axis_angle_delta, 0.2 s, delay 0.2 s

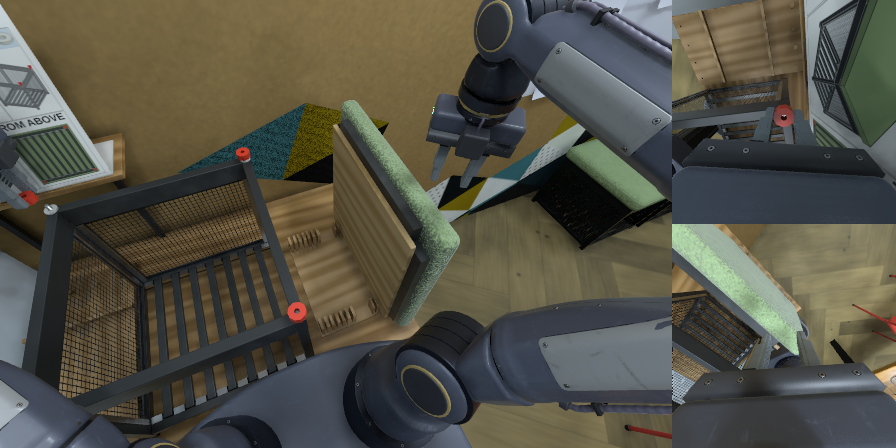R 289 -328 526, 3 0 -100, -64 -77 -2, 36. L 615 374 437, 0 5 -100, 97 -22 -1, 27. Base. Camera 39 -28 882, 53 -22 -82, -38 -92 0

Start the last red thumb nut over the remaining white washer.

right position: 0.0 0.0 0.0
left position: 0.0 0.1 -0.5; rotation: 0.01 -0.07 1.00 17.5; gripper: 2.4
base: 0.0 0.0 0.0
